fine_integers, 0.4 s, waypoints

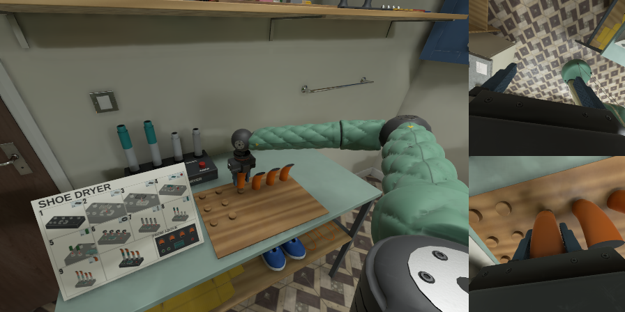R 680 -482 83, 0 0 -100, -19 -98 0, 48. L 527 692 540, 0 0 -100, 0 -100 0, 110. Base. Head -35 33. Camera 131 -51 667, 68 -49 -54, -58 -81 0
67981,-48199,8347,31249,-3052,62,4845,52713,69226,53953,31399,5,-43,11000,0,0,0,-6188,5696

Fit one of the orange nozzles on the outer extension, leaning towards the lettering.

74820,-41136,17890,31251,-3056,45,4625,52801,69308,53875,31399,8,-44,11000,2,-1,0,-6177,5697
